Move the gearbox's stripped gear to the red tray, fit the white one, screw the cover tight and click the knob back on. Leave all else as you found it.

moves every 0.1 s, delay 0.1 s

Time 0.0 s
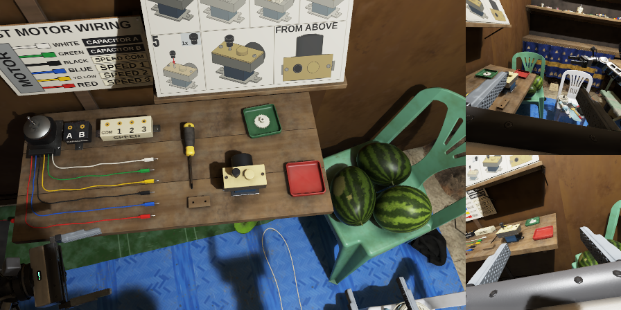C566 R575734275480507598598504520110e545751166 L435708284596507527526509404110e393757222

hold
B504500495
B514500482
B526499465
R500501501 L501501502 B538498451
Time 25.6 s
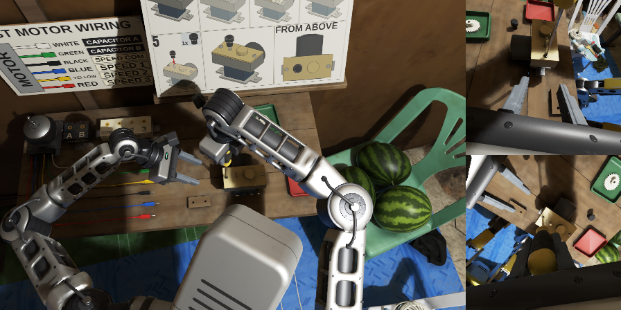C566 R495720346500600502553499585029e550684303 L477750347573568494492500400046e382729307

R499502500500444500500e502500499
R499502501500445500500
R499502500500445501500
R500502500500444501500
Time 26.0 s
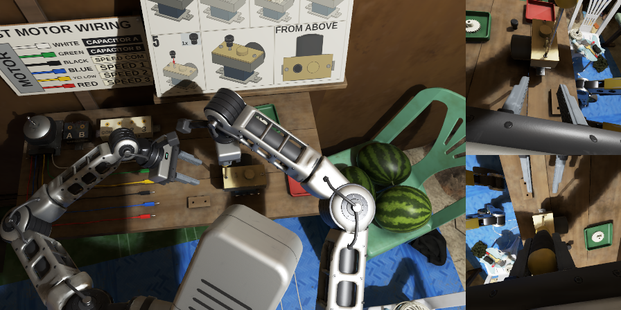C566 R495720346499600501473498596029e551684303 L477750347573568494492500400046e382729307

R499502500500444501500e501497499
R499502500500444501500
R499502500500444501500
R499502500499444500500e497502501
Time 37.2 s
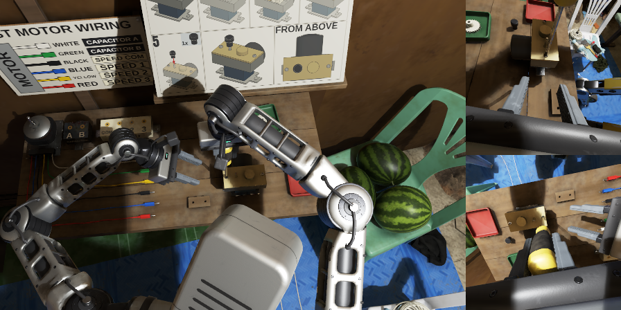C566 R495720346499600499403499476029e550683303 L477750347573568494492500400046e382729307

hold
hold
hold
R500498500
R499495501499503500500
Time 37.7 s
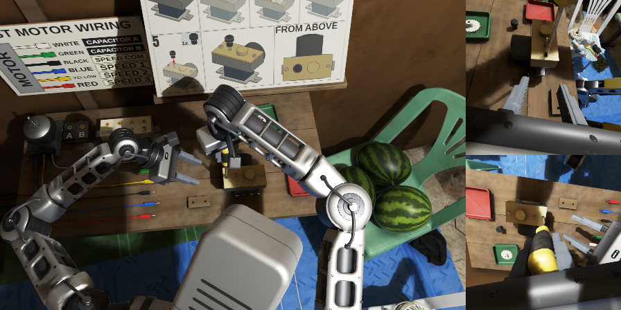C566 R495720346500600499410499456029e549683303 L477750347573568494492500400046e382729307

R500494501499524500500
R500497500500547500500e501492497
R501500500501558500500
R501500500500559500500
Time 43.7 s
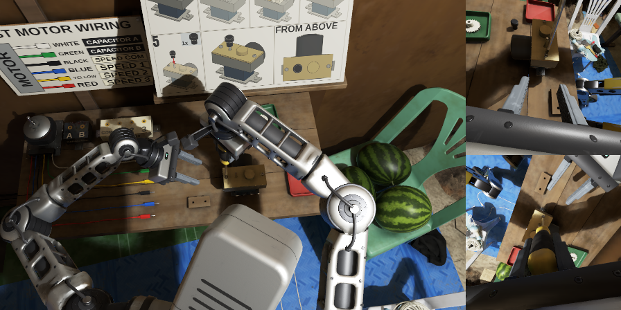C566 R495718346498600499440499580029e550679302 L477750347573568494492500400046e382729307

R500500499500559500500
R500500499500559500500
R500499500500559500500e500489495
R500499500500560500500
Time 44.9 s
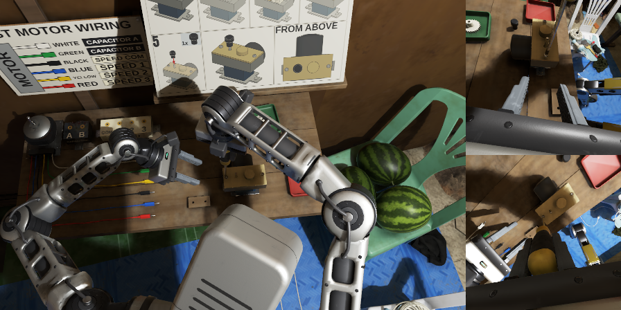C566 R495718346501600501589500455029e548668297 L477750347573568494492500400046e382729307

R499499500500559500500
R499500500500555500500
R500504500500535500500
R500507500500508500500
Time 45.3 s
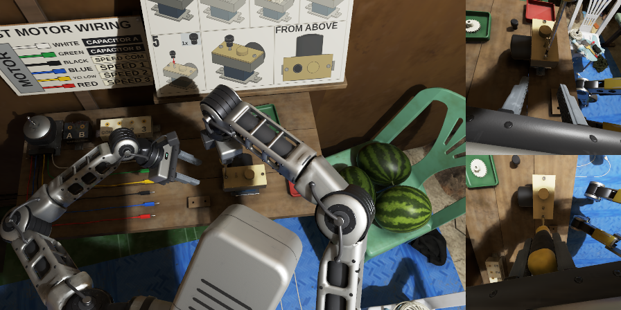C566 R495718346502600500527500404029e545665295 L477750347573568494492500400046e382729307

R500505500500477500500
R500503500500453500500
R501502500499442500500
R501502500499440500500
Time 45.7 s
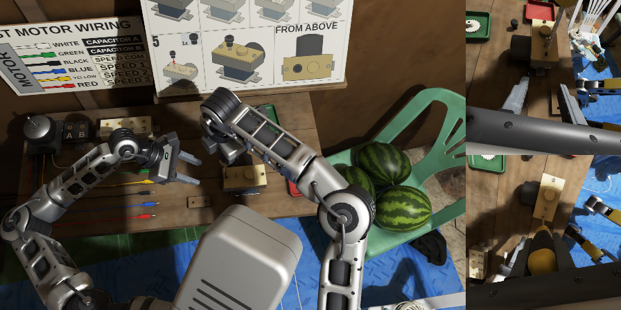C566 R495720346502600501564500423029e546666296 L477750347573568494492500400046e382729307

R501502500500440500500
R501502500500440500500e507507503
R501502501500440500500
R501502501500440500500
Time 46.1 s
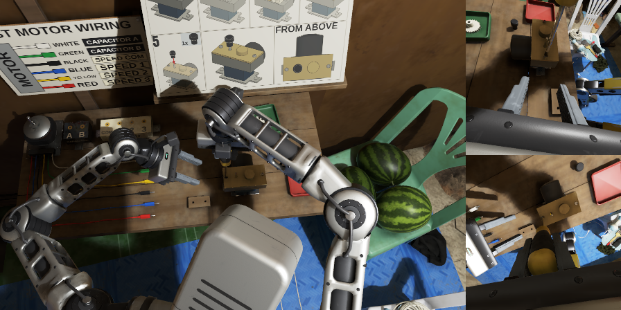C566 R495720346501600502600499503029e549670297 L477750347573568494492500400046e382729307

R501502501500440500500
R501502501500439500500
R500502501500439500500
R500502501500440500500
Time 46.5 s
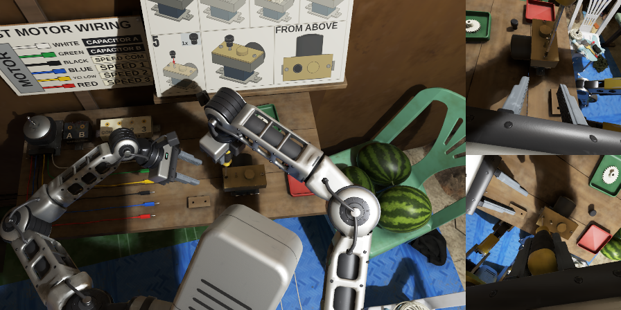C566 R495720346499600501560499580029e550674299 L477750347573568494492500400046e382729307

R500502501500440500500
R500502501500440500500
R500502501500440500500
R500502501500440500500
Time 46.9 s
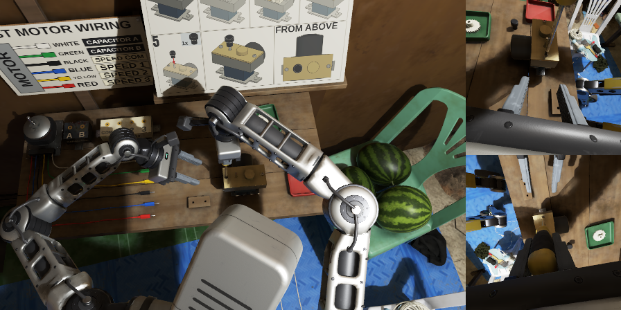C566 R495720346499600500475499597029e551678301 L477750347573568494492500400046e382729307

R500502501500440500500e499505502
R500502500500440500500
R499502500500440500500
R499502500500440500500
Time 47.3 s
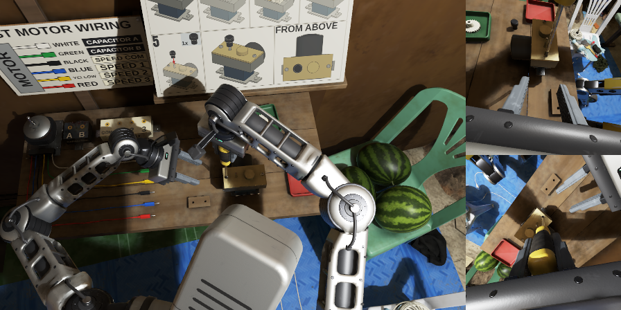C566 R495720346499600499409499541029e550680302 L477750347573568494492500400046e382729307

R499502500500440500500
R500502500500444500500
R500502500500464500500
hold
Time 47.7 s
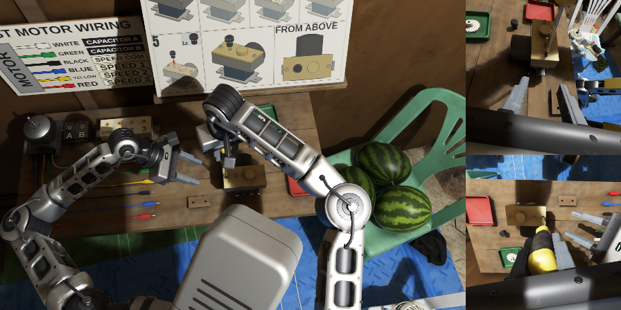C566 R495719346500600499408499461029e549683303 L477750347573568494492500400046e382729307

hold
hold
R500498500
R500495501499504500500
R500495501500524500500
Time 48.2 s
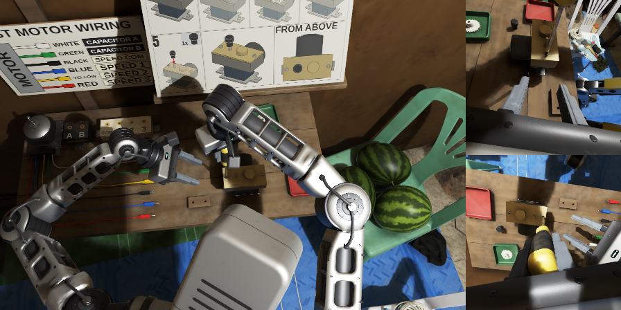C566 R495719346500600499410500456029e549683303 L477750347573568494492500400046e382729307

R500497500500547500500
R501499500500557500500
R501500500500559500500e503493497
R501500500500559500500
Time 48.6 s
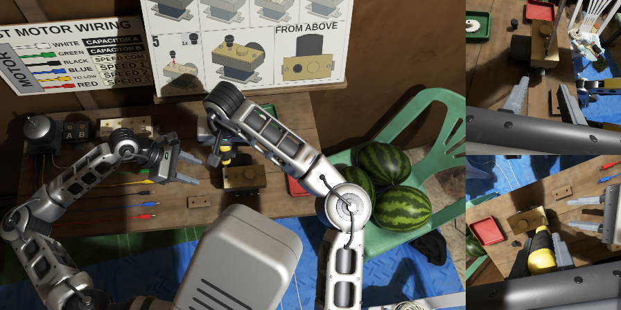C566 R495718346499600498401499513029e549681303 L477750347573568494492500400046e382729307

R500499500500559500500
R500500500500560500500
R501500500500560500500
R501499499500559500500
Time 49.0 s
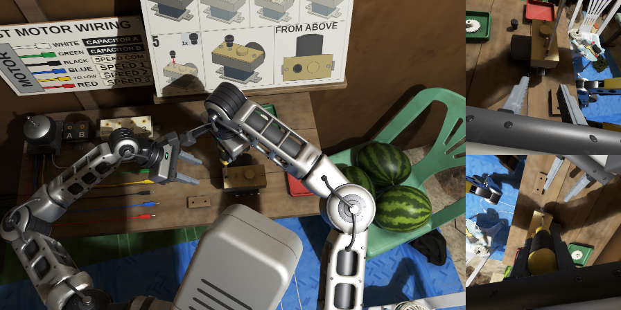C566 R495718346499600499449500586029e550678301 L477750347573568494492500400046e382729307

R500500499500559500500e502490495
R500500499500559500500
R500499499500560500500
R500499500500560500500
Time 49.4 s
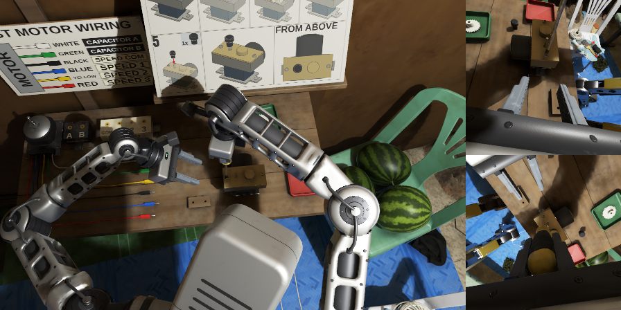C566 R495718346499600501535500594029e550675300 L477750347573568494492500400046e382729307

R500500500500559500500
R500500499500559500500
R499500499500559500500
R499500500500559500500e494489494
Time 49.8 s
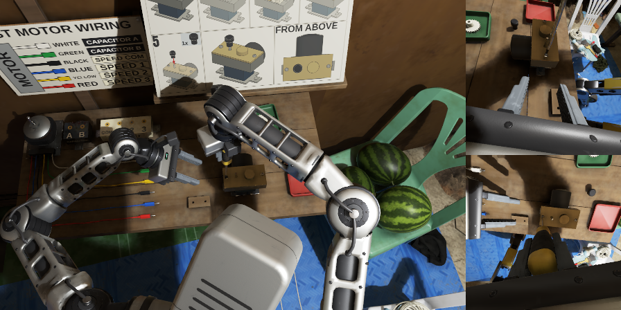C566 R495718346500600501595500531029e550671298 L477750347573568494492500400046e382729307

R499499500500560500500
R499499500500560500500
R500500500500559500500
R500500500500559500500
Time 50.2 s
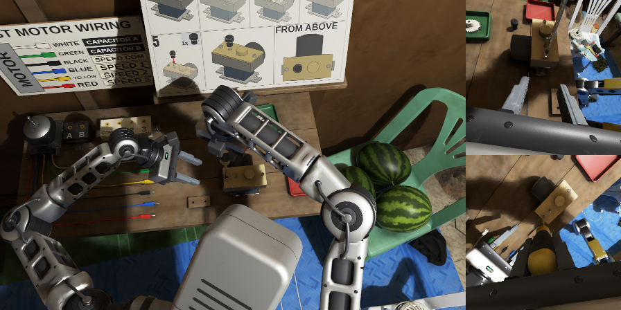C566 R495718346501600501583500445029e547667296 L477750347573568494492500400046e382729307

R499500500500555500500
R499503500500535500500
R500507500500508500500
R501506500500477500500
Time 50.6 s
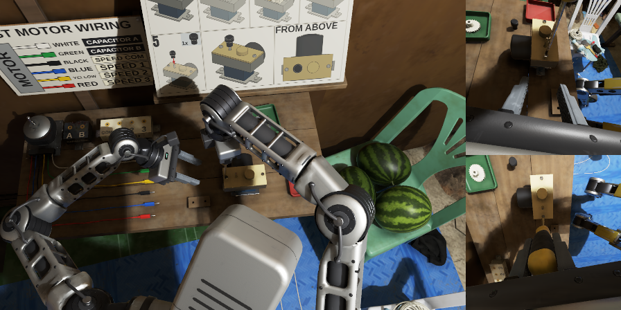C566 R494719346501600500524500403029e545664295 L477750347573568494492500400046e382729307

R501503500500453500500
R501502500500442500500
R501502500500440500500
R501502500500439500500e506508504
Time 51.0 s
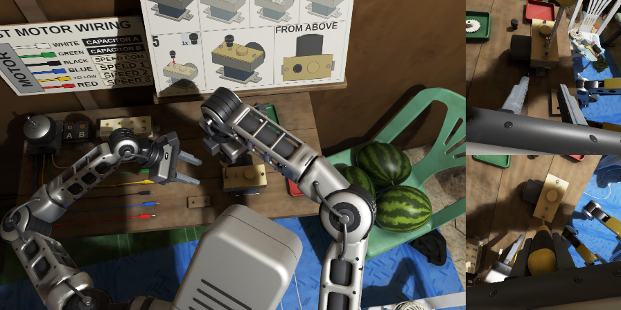C566 R495719346501600501572500431029e547667296 L477750347573568494492500400046e382729307

R501502501500439500500
R501502501500440500500
R501502501500440500500
R500502501500439500500
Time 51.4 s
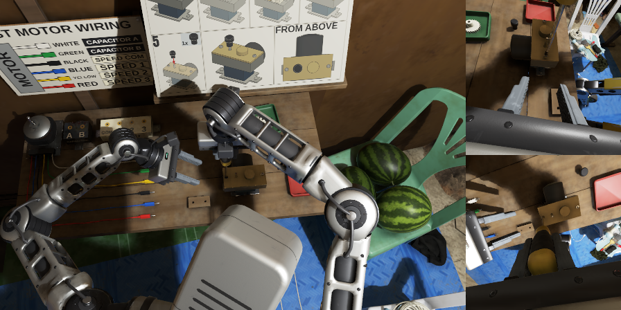C566 R495719346500600502599500513029e549671298 L477750347573568494492500400046e382729307

R500502501500439500500
R500503501500440500500
R501503501500440500500
R500503501500440500500
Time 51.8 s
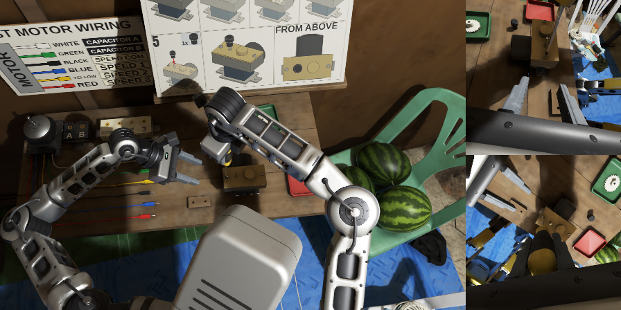C566 R495719346499600501551499586029e550675300 L477750347573568494492500400046e382729307

R500503501500440500500e501507503
R500503501500439500500
R500503501499439500500
R500503501499440500500
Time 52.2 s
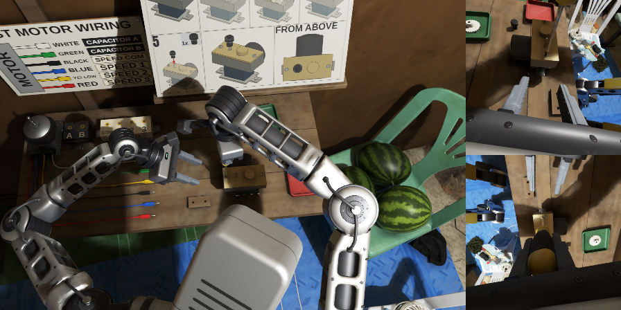C566 R495719346498600500465499594029e551678301 L477750347573568494492500400046e382729307

R499503500500440500500
R499503500500439500500
R499502500500439500500
R499502500500440500500
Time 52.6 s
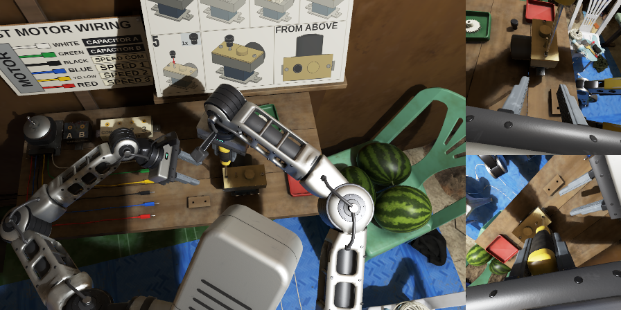C566 R495719346499600499405500531029e549681302 L477750347573568494492500400046e382729307

R500502500500444500500
R500502500500464500500
hold
R500502500500497500500
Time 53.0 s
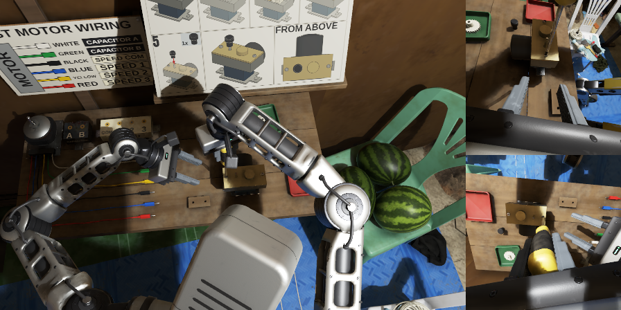C566 R495719346500600499409500458029e549683303 L477750347573568494492500400046e382729307

hold
hold
R500498500
R500493500500503500500
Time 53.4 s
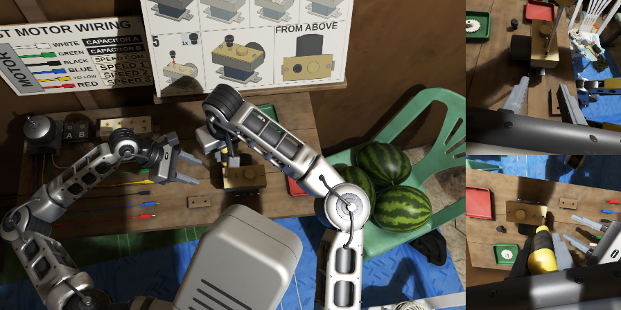C566 R495719346500600499410500456029e549683303 L477750347573568494492500400046e382729307

R500485500500523500500e496486496
R500481500500544500500e496477492
R502484501500553500500e498480492
R504489501500555500500e501487494
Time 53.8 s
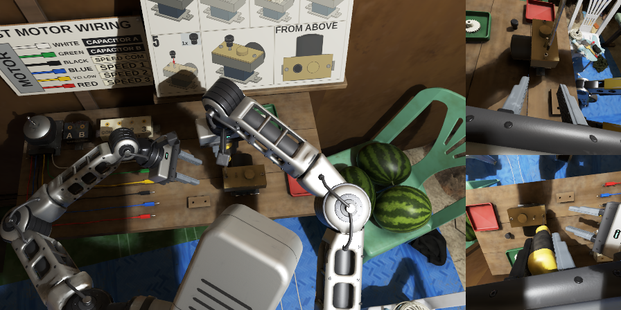C566 R495714346500600499401500489029e547678301 L477750347573568494492500400046e382729307

R508494501500555500500
R512497501500555500500
R516499501500555501500
R519500502500555501500
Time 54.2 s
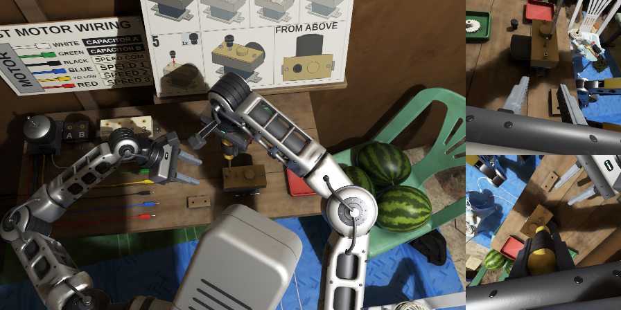C566 R498711347499600499425500566029e549673299 L477750347573568494492500400046e382729307

R521500502500555500500
R521500501499555500500e514491492
R521500501499555500500
R521499502500555500500
